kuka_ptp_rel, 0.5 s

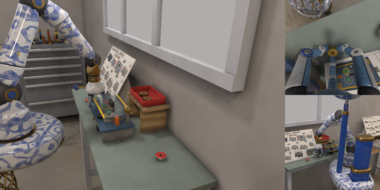R joints -54 21 -9 123 7 36 -25, 323 271 17, 0 1 -100, 43 90 1, 24, tips 0 -20 147, 18 10 147, -17 10 147. Torso joints 494. Base. Camera 567 -746 502, -1 93 -37, 100 2 2

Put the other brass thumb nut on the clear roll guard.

PTP_REL {A1 -0.46, A2 -4.54, A3 -0.53, A4 -1.64, A5 -1.64, A6 6.08, A7 1.37}
GRIP(6.4)
SET_thumb({thumb_x 0.0, thumb_y 11.2, thumb_z -3.1})
SET_index({index_x -6.3, index_y -3.8, index_z -4.1})
SET_middle({middle_x 11.0, middle_y -7.6, middle_z -5.3})
